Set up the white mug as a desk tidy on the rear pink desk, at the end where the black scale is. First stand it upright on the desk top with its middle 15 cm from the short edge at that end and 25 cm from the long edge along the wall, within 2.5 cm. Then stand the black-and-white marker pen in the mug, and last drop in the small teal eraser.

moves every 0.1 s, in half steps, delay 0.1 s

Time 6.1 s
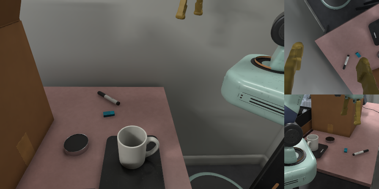C534 R538530405500600500432500426100e580476377

hold
R500504500
R500516500e500516500
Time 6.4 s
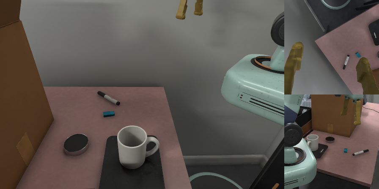C534 R538530405500600500432500426100e580476377

R500530500e500534500
R500544500e500544500
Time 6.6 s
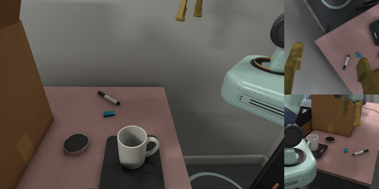C534 R538532405500600500432500426100e580477377

R500554500e500544500
R500552500e500544500
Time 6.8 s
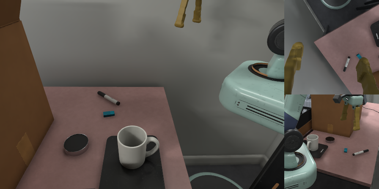C534 R538538405500600500432500426100e580481377

R500546500e500544500
R500542500e500542500
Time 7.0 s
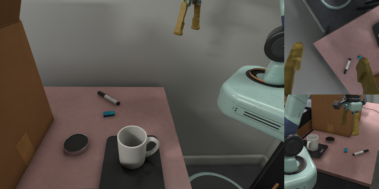C534 R538543405500600500432500426100e580486376

R500542500e500542500
R500542500e500542500
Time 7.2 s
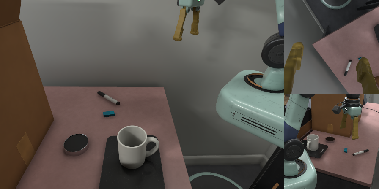C534 R538549405500600500432500426100e580493376

R502542500e500542500
R502540500e500542500
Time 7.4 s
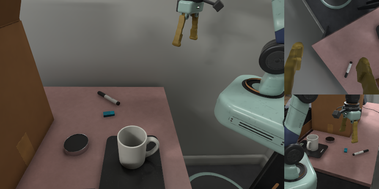C534 R538552405500600500432500426100e580495376

R500534500e500542500
R500520500e498536502
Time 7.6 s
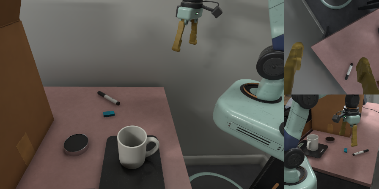C534 R538557405500600500432500426100e580502376

hold
hold
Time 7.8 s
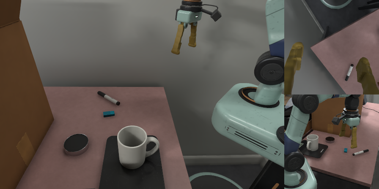C534 R538558405500600500432500426100e580504376

hold
hold
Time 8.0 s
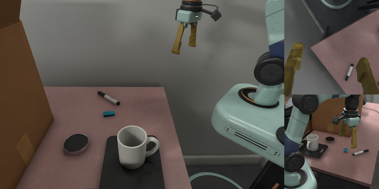C534 R538558405500600500432500426100e580504377

hold
R477510494500500500460
R449520486500500500460
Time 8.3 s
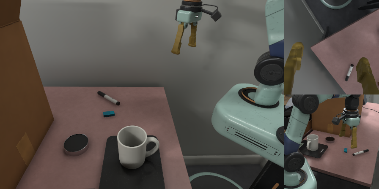C534 R538558405500600500432500427100e579504377

R424540478500500500460
R409558476500498502500
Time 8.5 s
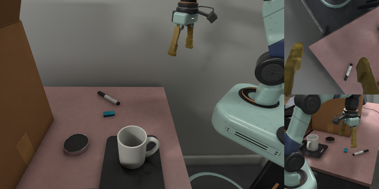C534 R533560404500600500432500426100e576505378

R399572473498484512460
R397576472497470522477
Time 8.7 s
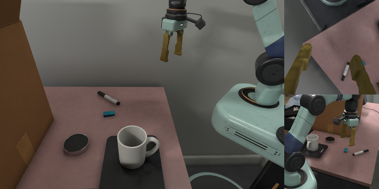C534 R524566401501600500433501426061e569509379

R399578473495456530500
R399580473499448536500
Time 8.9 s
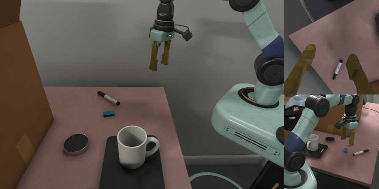C534 R511576397493600498444494417055e561515380

R399580473502442541500
R399580473506440543500
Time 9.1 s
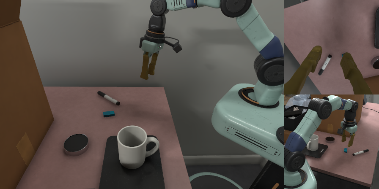C534 R500585394481598495462488408038e557518380

R399580473509442546500
R399578473513444547500
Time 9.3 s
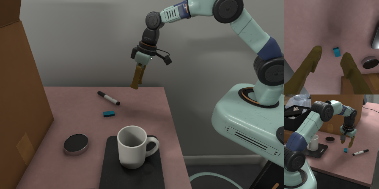C534 R490593391468594491485486402038e553523381

R403576475516452541500
R408572478515460535500
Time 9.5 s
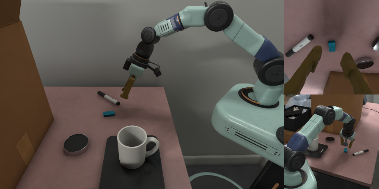C534 R479602388456589488507490401038e548531381

R426558481510472526500
R449540488507484519500
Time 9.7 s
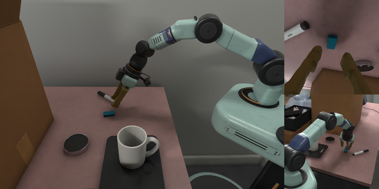C534 R470609386449585486520496402038e544540381

R473518494
hold
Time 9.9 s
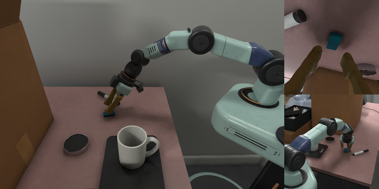C534 R466613385446583485525499403038e543544381

hold
hold
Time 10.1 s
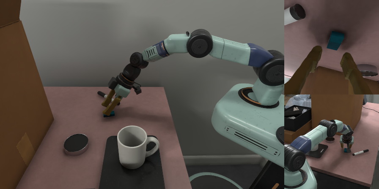C534 R465613384445582486525500403038e543544381

R504516503
R508530503
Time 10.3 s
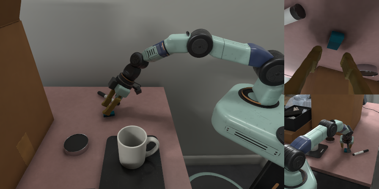C534 R465613385445582486525500403038e543544381

R506532501
R502522500
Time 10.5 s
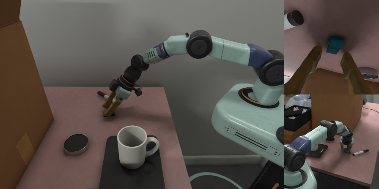C534 R466616385445582486525500403038e543545381

R500512500
hold
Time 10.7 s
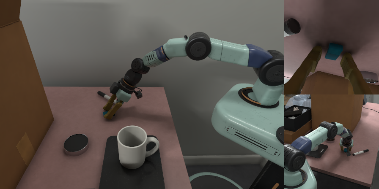C534 R466619385444582486525500403037e542547381

hold
R500506500500500500490
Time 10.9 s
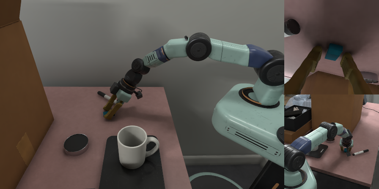C534 R466619385444582486525500403037e542547381

R500506500500500500490
R500506500500500498490
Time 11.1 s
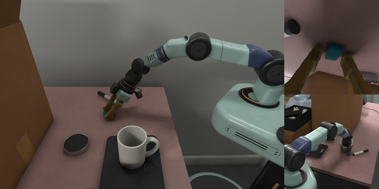C534 R466619385444582486525500403037e542547381

hold
R500504502500500500470
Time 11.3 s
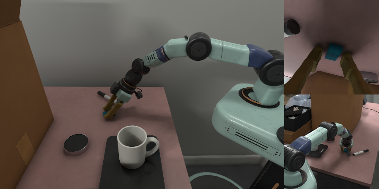C534 R466619385444582486525500403030e542547381

hold
hold
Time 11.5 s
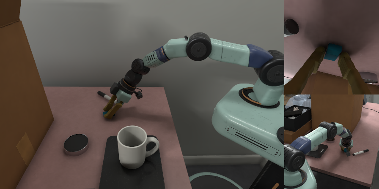C534 R466619385444582486525500403028e542547381

R500504502
hold
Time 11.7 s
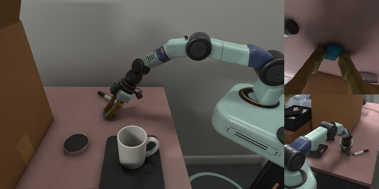C534 R466619385444582486525500403022e542546381

hold
hold
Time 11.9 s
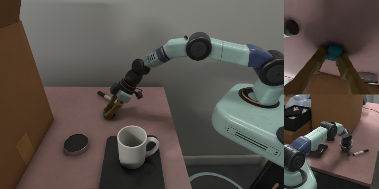C534 R466619385444582486525500403019e542546381

hold
R498486490500506498500
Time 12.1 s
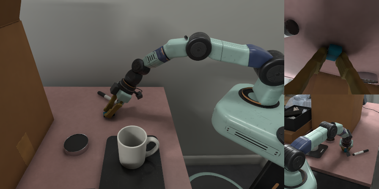C534 R466619385444582486525500403019e542546381

R495470477500516498500
R493462467500524498500
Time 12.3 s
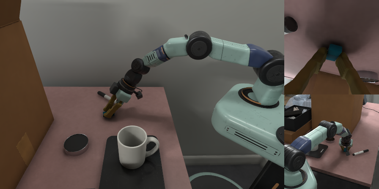C534 R466616383444582489519500402019e542543379

R494466461500528498500
R494476459500528498500
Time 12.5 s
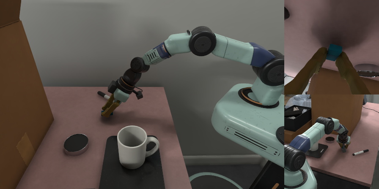C534 R465612378444583495509500400019e543540375

R492486456500528500500
R491496454500526502500
